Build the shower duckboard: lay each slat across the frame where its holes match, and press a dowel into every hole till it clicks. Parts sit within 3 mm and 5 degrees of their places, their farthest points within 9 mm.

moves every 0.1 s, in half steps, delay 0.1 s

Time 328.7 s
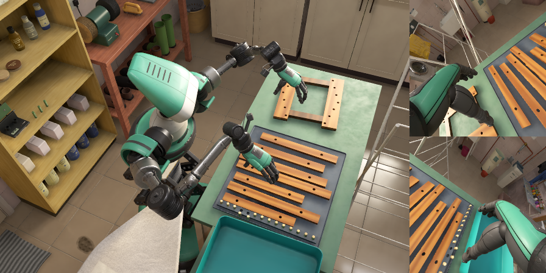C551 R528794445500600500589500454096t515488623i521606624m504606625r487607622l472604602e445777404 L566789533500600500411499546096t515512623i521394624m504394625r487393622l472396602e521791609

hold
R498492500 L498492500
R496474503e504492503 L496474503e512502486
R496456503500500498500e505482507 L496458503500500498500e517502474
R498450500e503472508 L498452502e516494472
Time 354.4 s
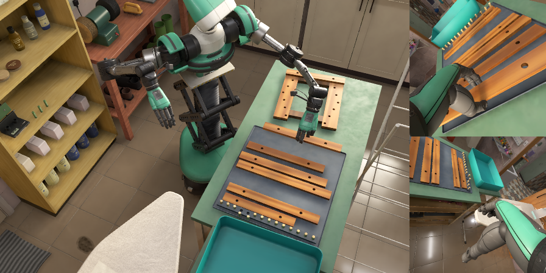C551 R438799526501600500553500415096t515488623i521606624m504606625r487607622l472604602e366789595 L590849533501600501541499591035t515479624i524429625m507429625r490457556l478458551e588814638

B467536522
B465539524
B464540525
B465539525
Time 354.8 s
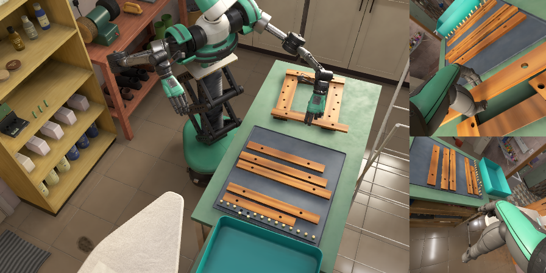C551 R452799544501600500558500419096t515488623i521606624m504606625r487607622l472604602e376789608 L603849561500600501535499594035t515479624i524429625m507429625r490457556l478458551e594814666

B466538524
B468536523
B471532520
B476527517
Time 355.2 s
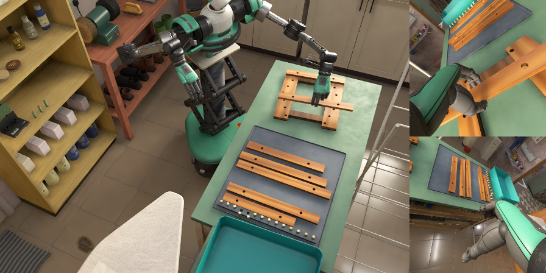C551 R466799564500600500564499423096t515488623i521606624m504606625r487607622l472604602e385789621 L616849591500600500528500596035t515479624i524429625m507429625r490457556l478458551e599814694

B482520513
B488513509
B494506504
hold
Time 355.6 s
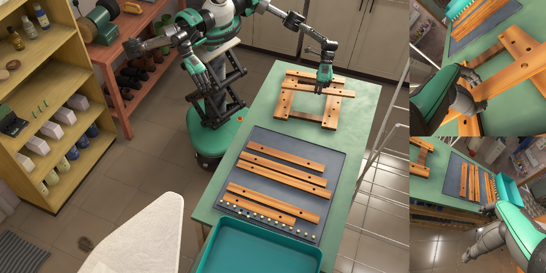C551 R472798574500600499567499425096t515488623i521606624m504606625r487607622l472604602e388789627 L620849606500600500525500597035t515479624i524429625m507429625r490457556l478458551e600814705

hold
hold
hold
hold
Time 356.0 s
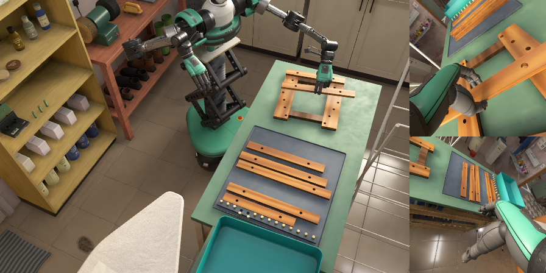C551 R472799573501600500567500425096t515488623i521606624m504606625r487607622l472604602e388789627 L620849605500600501525499597035t515479624i524429625m507429625r490457556l478458551e600814705

L499498519500502500500
L499498535500504500500
L499498557500506500500
L499498573498506501500
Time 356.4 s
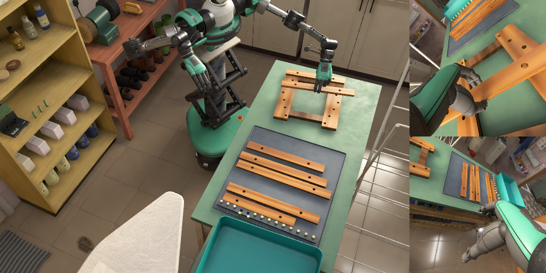C551 R472799573501600500567500425096t515488623i521606624m504606625r487607622l472604602e388789627 L620849610500600500527499596035t515479624i524429625m507429625r490457556l478458551e602815712

L500500580498508501500
L501506572500508500500
L498514547
L498518522501502502500
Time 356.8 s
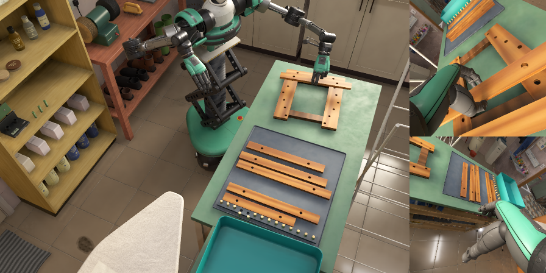C551 R472799573501600500567499425096t515488623i521606624m504606625r487607622l472604602e388789627 L620850626501600499532500595035t515479624i524429625m507429625r490457556l478458551e604818726

L499512507
L501504502
hold
hold
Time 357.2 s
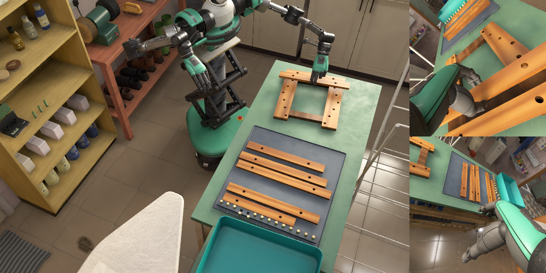C551 R472799573501600500567500425096t515488623i521606624m504606625r487607622l472604602e388789627 L620852627500600500532500595035t515479624i524429625m507429625r490457556l478458551e603819726

L501510497
L500522496
L500526496
L499520498
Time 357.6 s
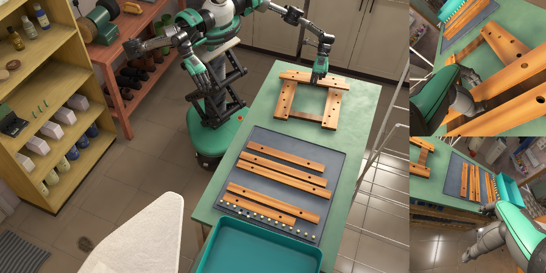C551 R472799573501600500567500425096t515488623i521606624m504606625r487607622l472604602e388789627 L620855626500600500532500595035t515479624i524429625m507429625r490457556l478458551e603820726

L500516500
L500512500
hold
hold
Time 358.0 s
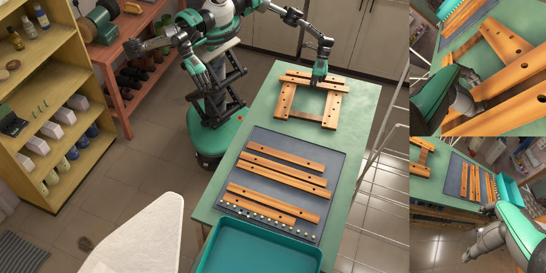C551 R472799573501600500567499425096t515488623i521606624m504606625r487607622l472604602e388789627 L620859626500600500532500595035t515479624i524429625m507429625r490457556l478458551e602821726

Lt501482496i499509498m499509497
L500498500t500494499i500503499m500503499
Lt500501500i500499500m500499500
L500498500502500499500t500501500i500499500m500499500
L497496499505500497500t500501500i500498500m500498500
L496496497511500496500t500502500i500498500m500498500
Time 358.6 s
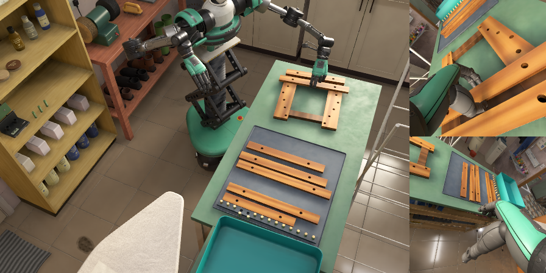C551 R472799573501600500567499425096t515488623i521606624m504606625r487607622l472604602e388789627 L620858626501600502532498595039t515481625i524427625m507427625r490457556l478458551e602820725

L497494495519500494500t500503500i500496500m500497500
L499492494525500491500i500497500
L497492495525500491500m500498500r500501504l500501503
L499492498520500491500
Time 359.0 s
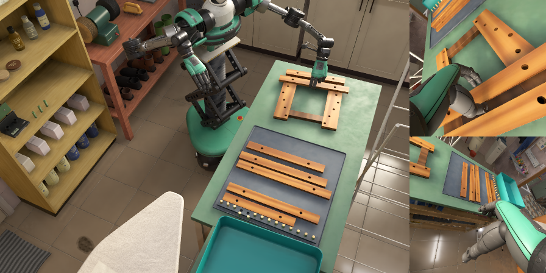C551 R472799573501600500567499425096t515488623i521606624m504606625r487607622l472604602e388789627 L620857626506598517532482593045t515484625i524424625m507424625r490457556l478459551e603817718

L501496506511500496500t500499500i499500500r500502507l501502506
L504498511l501501504
Lr500500503l500500503
Lr500500502l500500502
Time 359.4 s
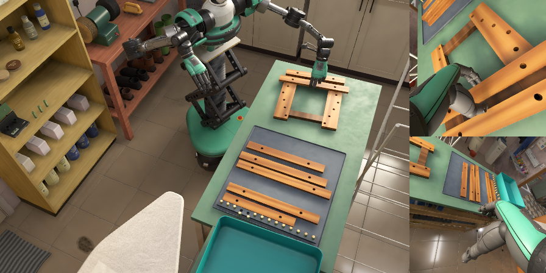C551 R472799573501600500567499425096t515488623i521606624m504606625r487607622l472604602e388789627 L620856627508597522531476592045t515483625i524423625m507423625r490459563l478460557e603816716

L498500501502500499500r500500502
hold
Ll501500501
hold
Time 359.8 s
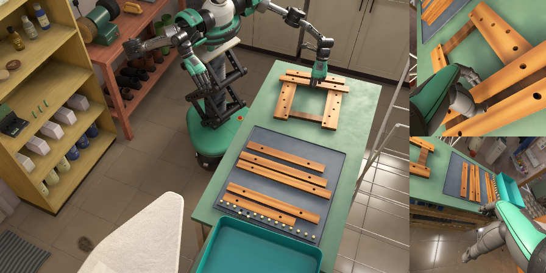C551 R472799573501600500567499425096t515488623i521606624m504606625r487607622l472604602e388789627 L620857627508597523531476592045t515483625i523423625m507423625r490459565l479461559e603816716

L502498504r500501501
L501498506
L501498506
L500496504
L501486502498500501500
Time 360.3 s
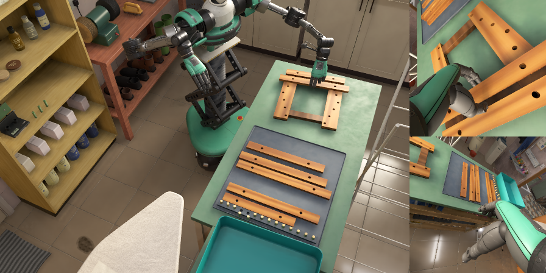C551 R472799573501600500567500425096t515488623i521606624m504606625r487607622l472604602e388789627 L620856628508597523531476592045t515483625i523423625m507423625r490460566l479461559e603816717

L499474498496500502500
L499472498489500504500
L499476498481500506500
L500482500475500509500
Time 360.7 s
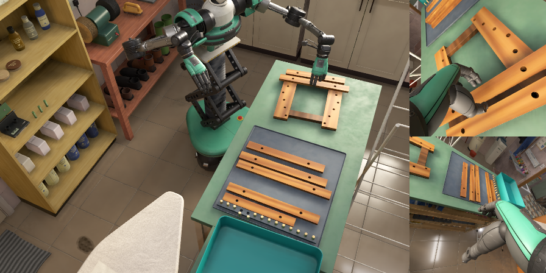C551 R472799573501600500567499425096t515488623i521606624m504606625r487607622l472604602e388789627 L620852628506598517532482593045t515483625i523423625m507423625r490460566l479461559e604816720

L501486502475500509500e502508538
L501490502479500507500l500500501
L500492500487500505500
L500498500495500503500
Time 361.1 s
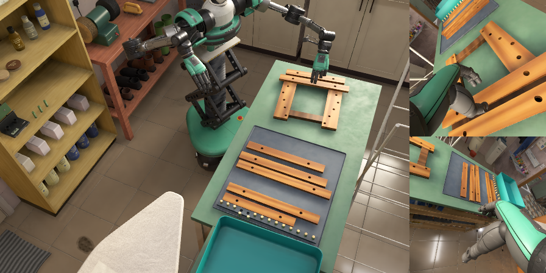C551 R472799573501600500567499425096t515488623i521606624m504606625r487607622l472604602e388789627 L620849627501600501532499595045t515483625i523423625m507423625r490460566l479461559e604817726

hold
hold
hold
B502498498
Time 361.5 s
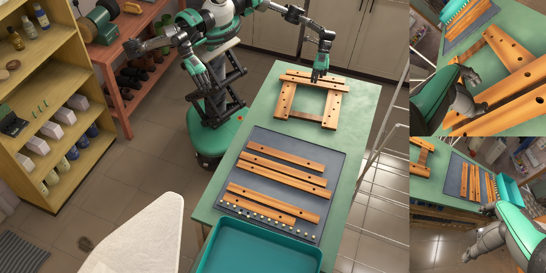C551 R472799573501600500567500425096t515488623i521606624m504606625r487607622l472604602e388789627 L620849627500600500532500595045t515483625i523423625m507423625r490460566l479461560e604817726

B506494493
B513487486
L499500494500500500500 B520480478
B526473471
